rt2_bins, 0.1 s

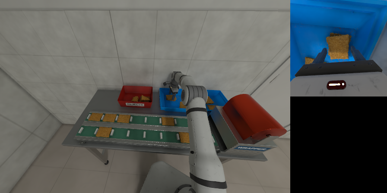R 721 305 40, 0 0 -100, 82 58 0, 79. Base. Head 29 44. Camera -4 191 686, 63 36 -69, 49 -87 0

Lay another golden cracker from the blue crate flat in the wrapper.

0 128 128 126 128 128 128 74 128 128 128 128 128
